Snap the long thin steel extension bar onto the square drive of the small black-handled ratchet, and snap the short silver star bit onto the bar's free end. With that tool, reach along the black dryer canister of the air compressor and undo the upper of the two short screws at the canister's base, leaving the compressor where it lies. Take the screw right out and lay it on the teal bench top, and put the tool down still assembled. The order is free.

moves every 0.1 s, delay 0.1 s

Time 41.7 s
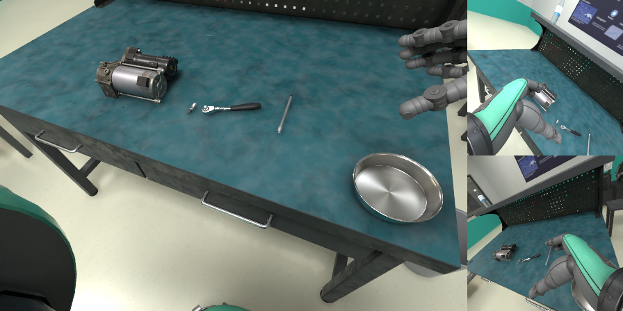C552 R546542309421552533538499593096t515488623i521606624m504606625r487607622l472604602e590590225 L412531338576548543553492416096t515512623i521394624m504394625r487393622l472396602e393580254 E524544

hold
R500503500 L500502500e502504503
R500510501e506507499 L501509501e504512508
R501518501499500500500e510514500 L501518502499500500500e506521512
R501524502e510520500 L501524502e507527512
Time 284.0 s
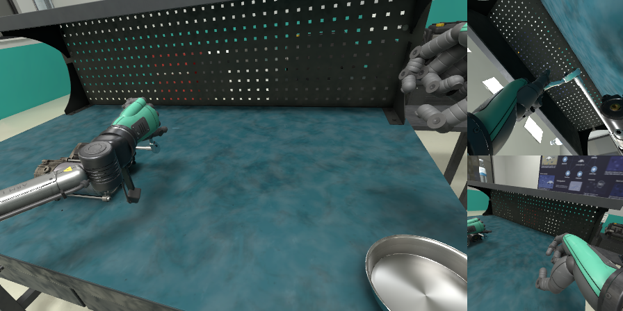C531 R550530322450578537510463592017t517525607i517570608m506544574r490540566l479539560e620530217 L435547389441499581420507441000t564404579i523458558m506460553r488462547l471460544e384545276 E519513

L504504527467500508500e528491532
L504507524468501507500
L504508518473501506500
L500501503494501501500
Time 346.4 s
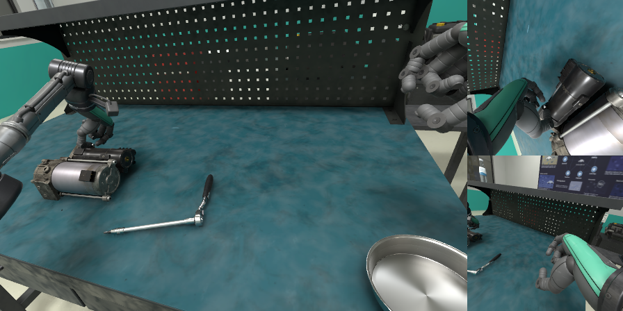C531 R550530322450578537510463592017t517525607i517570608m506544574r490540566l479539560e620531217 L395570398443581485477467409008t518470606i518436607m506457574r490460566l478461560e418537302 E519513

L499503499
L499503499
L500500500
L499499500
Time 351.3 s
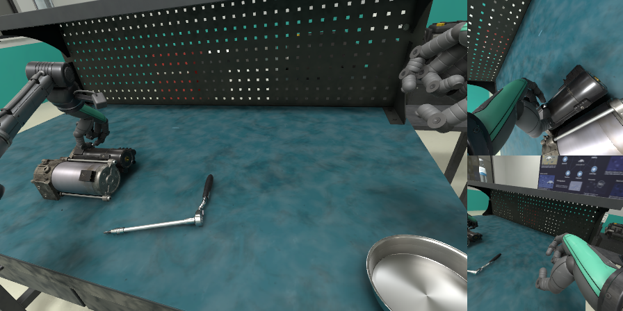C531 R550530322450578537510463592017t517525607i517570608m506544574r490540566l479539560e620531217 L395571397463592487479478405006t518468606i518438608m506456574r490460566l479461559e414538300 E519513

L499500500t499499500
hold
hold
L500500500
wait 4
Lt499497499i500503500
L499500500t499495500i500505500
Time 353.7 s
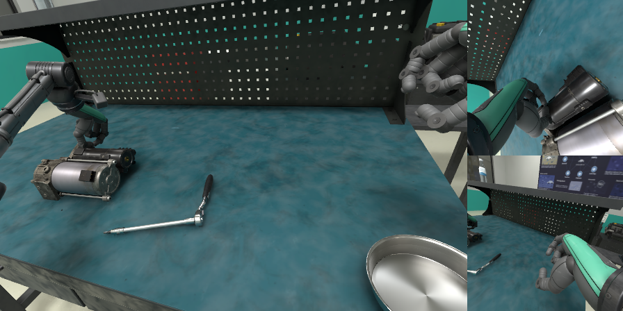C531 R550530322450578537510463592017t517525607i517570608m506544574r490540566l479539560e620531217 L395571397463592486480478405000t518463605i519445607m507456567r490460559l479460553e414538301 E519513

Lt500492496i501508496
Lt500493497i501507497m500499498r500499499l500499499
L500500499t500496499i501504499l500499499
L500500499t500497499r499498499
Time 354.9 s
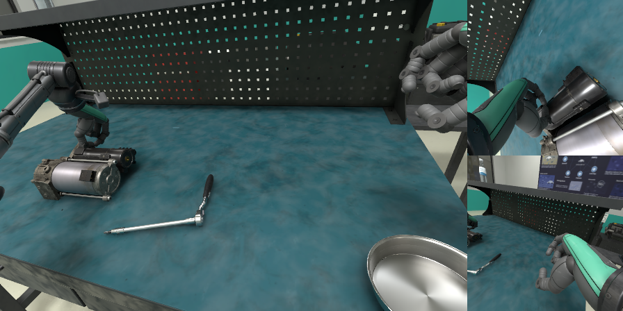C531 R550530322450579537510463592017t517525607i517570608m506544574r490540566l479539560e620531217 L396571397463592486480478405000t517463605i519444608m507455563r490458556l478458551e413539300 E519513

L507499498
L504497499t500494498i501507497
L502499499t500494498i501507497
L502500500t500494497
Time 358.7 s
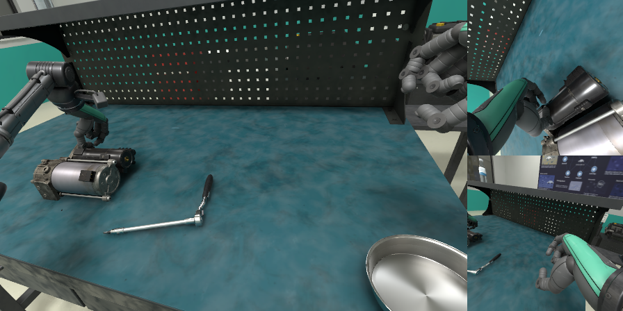C531 R550530322450578537510463592017t517525607i517570608m506544574r490540566l479539560e620531217 L395570398463592487480478405001t518464606i518441609m507457574r490460566l479460559e414538301 E519513

Lt500498498i501505497m500500498r500500499l500500499
Lt501494496i502510495m500500497r500500497l500500497
Lt500494497i501508496m500500497
Lt500496499i500504499m500500497r500500497
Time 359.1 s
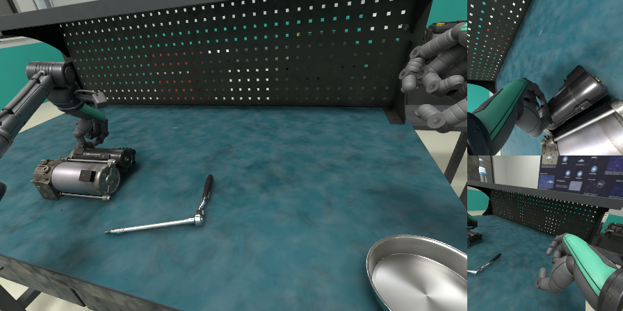C531 R550530322450578537510463592017t517525607i517570608m506544574r490540566l479539560e620531217 L395571397463592486480478405000t519463605i519445607m507457572r490460564l479460557e414538301 E519513

Lm500500497r500500497l501499498
Lm500500497l501499498
L499500499t500496498i501505498m500500497r500500497l501499498
Lt500495497i501506497m500500497r500500497l500500498
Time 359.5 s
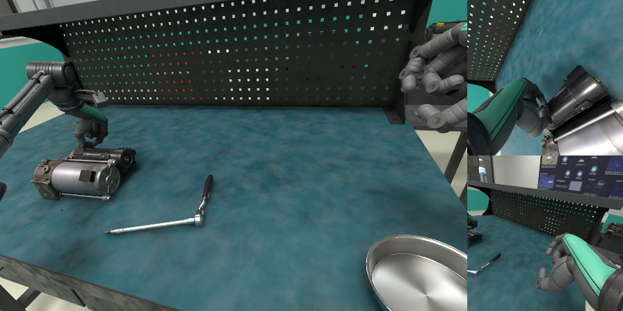C531 R550530322450578537510463592017t517525607i517570608m506544574r490540566l479539560e620531217 L395571398463592486480478405000t518463606i519445607m507457569r490460561l479459555e414538301 E519513

Lt500493496i501507496m500500497l500500498
Lt501491496i502509495m500500497r500499497l500500498
Lt501490495i502510494l500499498
L500499500m500499498
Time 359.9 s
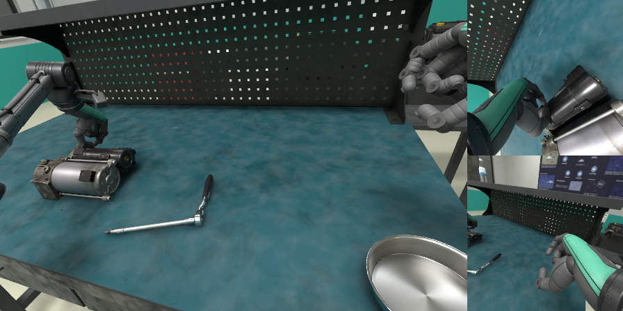C531 R550530322450578537510463592017t517525607i517570608m506544574r490540566l479539560e620531217 L395571397463592486480478405000t518463605i519445607m507457565r490460558l479459552e414538300 E519513

Lr500499499
L501500499t501491495
Lt500495497i501507497m500499499r500499499l500500499
Lt500497498i501505498r500499499
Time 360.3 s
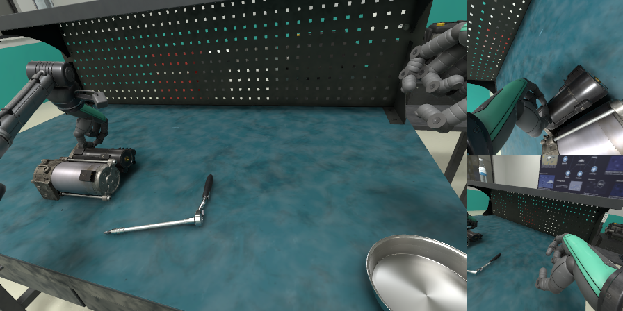C531 R550530322450578537510463592017t517525607i517570608m506544574r490540566l479539560e620531217 L395571397463592486480478405000t518463605i519445607m507456563r490459557l478458551e414538300 E519513

Lt500496498i501506497
Lt501494497i502507496r499498499
Lt501493496i502508495
L501499500t501492495i502509494
Lt501491495i501511494
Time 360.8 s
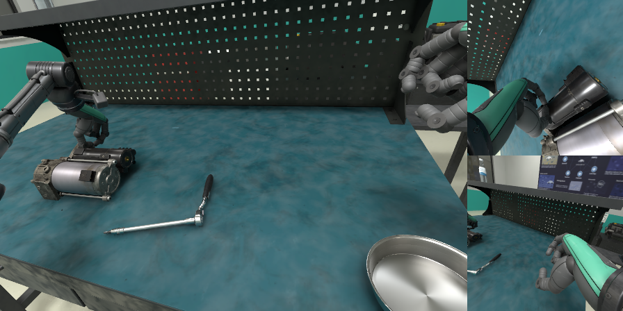C531 R550530322450578537510463592017t517525607i517570608m506544574r490540566l479539560e620531217 L395571397463592486480478405000t518463605i520445607m507455563r490457555l478458551e414538300 E519513

hold
Lt502489494i501512493
hold
L501500499501500500500i500511493
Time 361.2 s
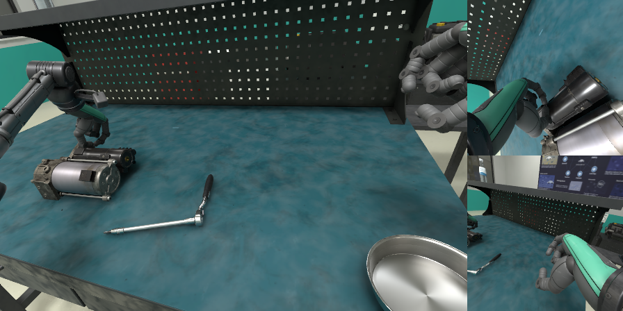C531 R550530322450578537510463592017t517525607i517570608m506544574r490540566l479539560e620531217 L395571397463592486480478405000t518463605i520445608m507455563r490457555l478458551e414538300 E519513

L501499499504500499500t501490495i502511494
L501499499506500498500t502489494i503511493
L500499499508500498500i501512493
L500499499509500498500i501511493
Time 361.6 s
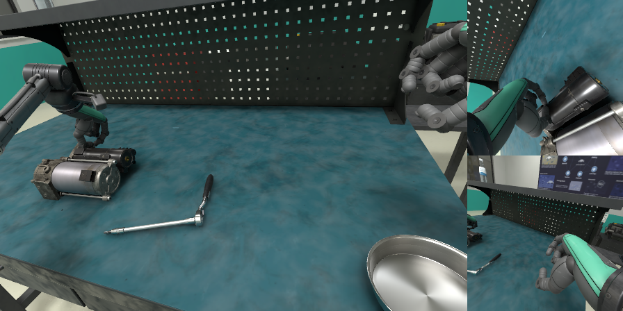C531 R550530322450578537510463592017t517525607i517570608m506544574r490540566l479539560e620531217 L396571398464593492480484403000t517463606i519445608m507455563r490457555l478458551e410541298 E519513

L500499499509500498500t502493497i502508496
L500499499508500497500t501496498i501505497
L500499499508500498500
L501499499506500499500i500506496
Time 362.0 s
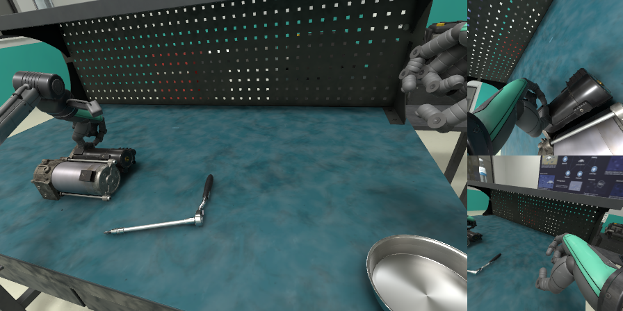C531 R550530322450578537510463592017t517525607i517570608m506544574r490540566l479539560e620531217 L396570398468594504480497402000t518463606i520445608m507455563r490457555l478458551e401546293 E519513

L501499499503500499500
Lt502495498
Lt502493497i502508495
Lt502492496i502509494
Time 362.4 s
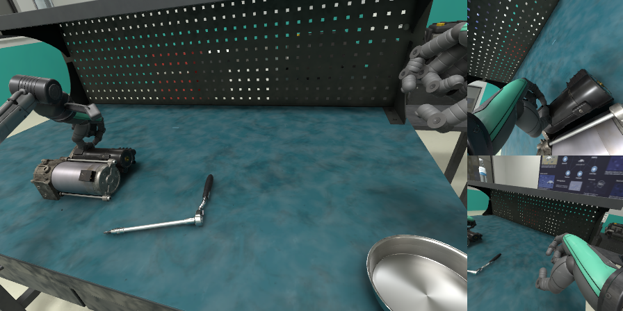C531 R550530322450579537510463592017t517525607i517570608m506544574r490540566l479539560e620531217 L396570398468594508479502402000t518463606i519445608m507455563r490457555l478458551e398547290 E519513

Lt502491495i502510493
Lt502490494i502511492
Lt502489494i502512492
hold
Li502512492
hold
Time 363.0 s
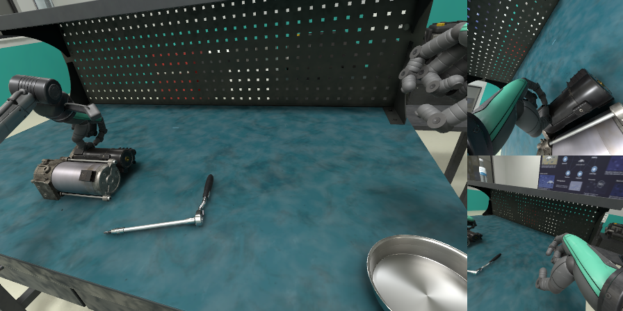C531 R550530322450579537510463592017t517525607i517570608m506544574r490540566l479539560e620531217 L396570398468595508480502402000t518463606i521445608m507455563r490457555l478458551e398547290 E519513

L502499499
L502499499
hold
hold
L502499499
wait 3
L502499499502500499500
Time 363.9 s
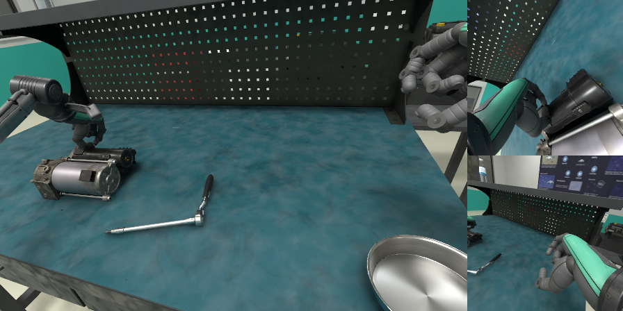C531 R550530322450579537510463592017t517525607i517570608m506544574r490540566l479539560e620531217 L396571398468594508480502402000t517463606i519445608m507455563r490457555l478458551e398547290 E519513

L503499499504500499500
L503499499505501499500
L503499499505501499500
L503499499505500499500
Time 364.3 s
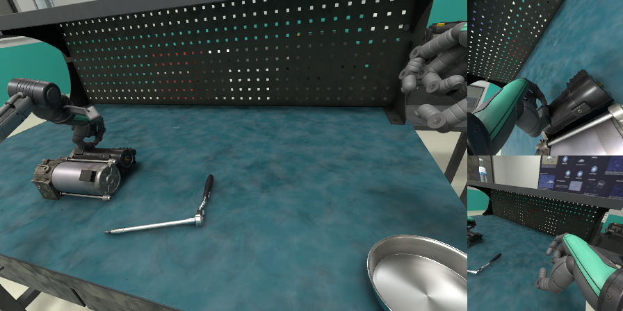C531 R550530322450579537510463592017t517525607i517570608m506544574r490540566l479539560e620531217 L396571398470594513479506402000t517463606i519445608m507455563r490457555l478458551e396548288 E519513

L503499499504500499500
R500500500 L503499499503500499500
L504499499503500499500
hold
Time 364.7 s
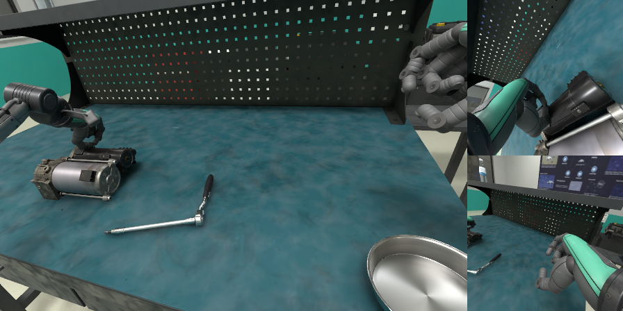C531 R550530322450579537510463592017t517525607i517570608m506544574r490540566l479539560e620531217 L396570398471594518480512403000t517462606i519445609m507455563r490457555l478458551e393549285 E519513

L504499499501501500500
hold
R501499499 Lt505490495
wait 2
L505499500
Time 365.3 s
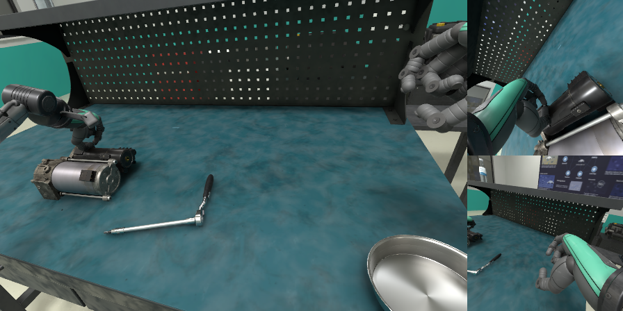C531 R550530322450579537510463592017t517525607i517570608m506544574r490540566l479539560e620531217 L396570398471594519480514403000t517462606i519445609m507455563r490457555l478458551e393549284 E519513

hold
hold
L506499500
hold
L506499499
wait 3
L504499500
L502499501
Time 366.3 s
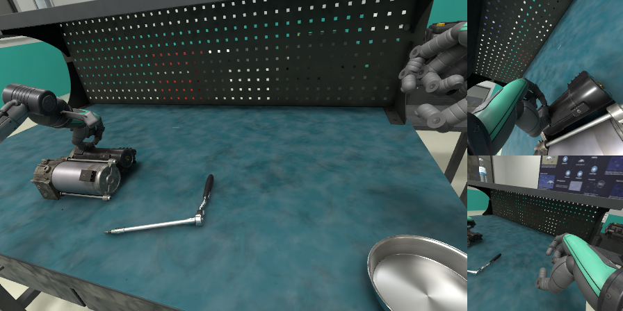C531 R550530322450579537510463592017t517525607i517570608m506544574r490540566l479539560e621531217 L397570398471594519480514403000t517462606i519445609m507455563r490457555l478458551e393549284 E519513

L500499501
L499499501t503492496i502510493
Lt501497499i501503498
R500500500 Lt499500500i500499500
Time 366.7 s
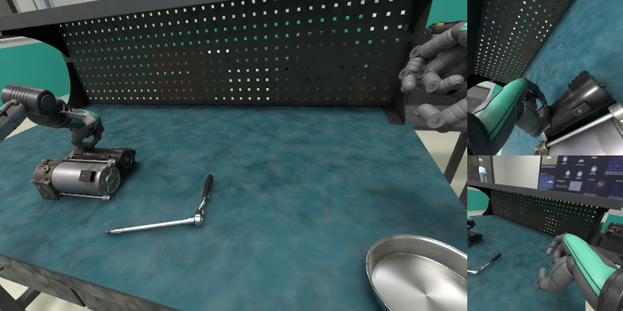C531 R550530322450578537510463592017t517525607i517570608m506544574r490540566l479539560e620531217 L396570398472594519479514403000t518463606i519445609m507455563r490457555l478458551e393549285 E519513

Lt499501500i499498500
L500500500t499502499i499497500
Lt499503499i499497500
Lt500505501i500494500m500501502r500501501l500501501
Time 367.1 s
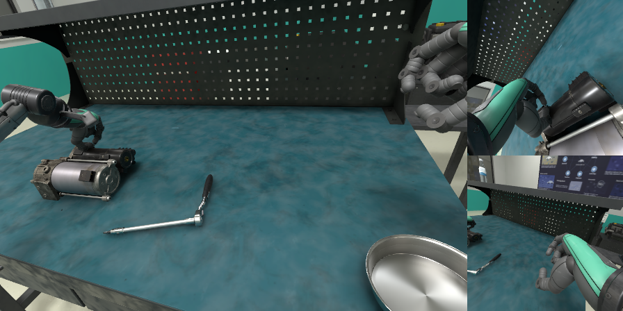C531 R550530322450578537510463592017t517525607i517570608m506544574r490540566l479539560e620531217 L396570398471594520479514403000t517464606i519443609m507455563r490457555l478458551e393549285 E519513

Lt500506501m500501506r500501502
Lt500506501i500497499m500502507r500502506l500501504
Lm500501507r500501504l501501504
L499501500m499500506r500502507l501501506
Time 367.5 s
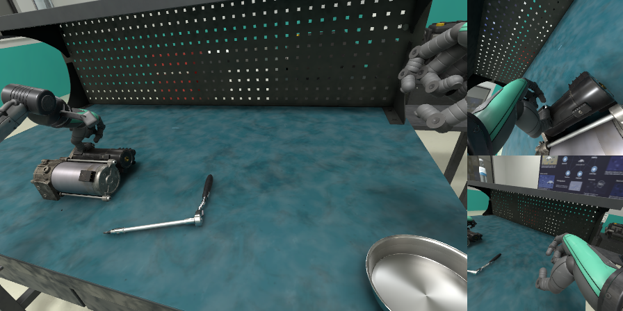C531 R550530322450578537510463592017t517525607i517570608m506544574r490540566l479539560e620531217 L396570398471594520479514403007t518469606i518438609m507456568r490458558l478459552e393549285 E519513

hold
L499501500499500500500r500501505l501501504
L499501500494500501500m500500501r500500502l500500502
L499501500489500503500
